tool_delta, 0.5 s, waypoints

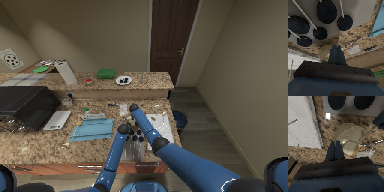R -54 778 508, 8 97 25, -96 14 -24, 5. L -142 786 426, -3 84 54, -85 -31 43, 3. Base. Camera 1775, 0 69 72, 100 0 0

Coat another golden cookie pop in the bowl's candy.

R500500499500500500495 L492489485564516449503 B500500500
